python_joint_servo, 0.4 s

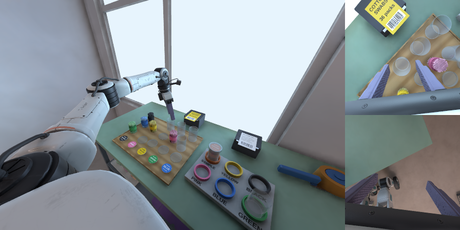R joints 151 78 -119 112 -67 114 -120, 330 -400 273, 0 0 -100, -42 -91 0, 128. L joints 98 61 -95 54 -80 84 -35, 555 533 125, 18 -11 -98, -47 -88 1, 68. Torso joints 312. Base. Camera 131 66 504, 58 63 -52, 73 -68 0
right.servo_j([2.636, 1.361, -2.084, 1.948, -1.173, 1.991, -2.092])
right.gripper.move(0.128)
left.servo_j([1.711, 1.070, -1.661, 0.946, -1.404, 1.474, -0.619])
left.gripper.move(0.068)
torso.move(0.312)
base.move(0.000, 0.000, 0.000)

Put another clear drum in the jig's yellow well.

left.servo_j([1.706, 1.064, -1.662, 0.930, -1.411, 1.467, -0.627])
